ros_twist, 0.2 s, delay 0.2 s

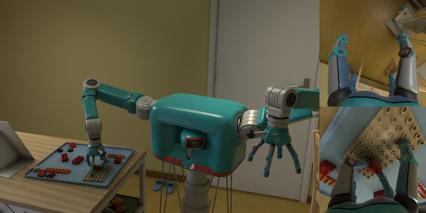R 293 -396 26, -6 -3 -100, 42 -91 0, 24, tips 0 -19 121, 76 0 122, 0 19 122, -77 0 122. L 384 449 309, 0 0 -100, 0 -100 0, 126, tips 0 73 123, 73 0 123, 0 -73 123, -73 0 123. Base. Camera 1367 673 779, -80 -53 -29, -55 84 0

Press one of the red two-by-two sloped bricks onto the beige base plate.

right_twist: {linear: {x: 0.000, y: 0.000, z: 0.031}, angular: {x: 0.00, y: 0.00, z: 0.00}}
right_gripper: {position: 0.019}
right_thumb: {thumb_x: 0.000, thumb_y: -0.117, thumb_z: 0.070}
right_index: {index_x: -0.004, index_y: 0.000, index_z: 0.005}
right_middle: {middle_x: 0.000, middle_y: 0.160, middle_z: 0.114}
right_ring: {ring_x: 0.000, ring_y: 0.000, ring_z: 0.000}
left_twist: {linear: {x: 0.002, y: 0.000, z: -0.001}, angular: {x: 0.00, y: 0.00, z: 0.00}}
left_gripper: {position: 0.126}
left_thumb: {thumb_x: 0.000, thumb_y: 0.000, thumb_z: 0.000}
left_index: {index_x: 0.000, index_y: 0.000, index_z: 0.000}
left_middle: {middle_x: 0.000, middle_y: 0.000, middle_z: 0.000}
left_ring: {ring_x: 0.000, ring_y: 0.000, ring_z: 0.000}
cmd_vel: {linear: {x: 0.000, y: 0.000}, angular: {z: 0.00}}
